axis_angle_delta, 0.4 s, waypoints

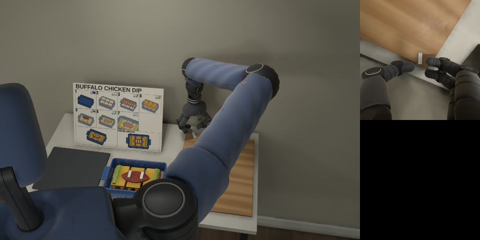R 844 -559 61, 0 0 -100, 4 100 0, 23, tips 0 -23 159, 15 22 160, -15 22 160. Camera -334 -163 1332, 69 -19 -70, -28 -96 -2

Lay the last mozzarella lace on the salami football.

position: 0.0 0.1 -3.8; gripper: 1.4; thumb: 0.0 0.7 0.0; index: 0.0 -0.5 0.0; middle: 0.0 -0.5 0.0
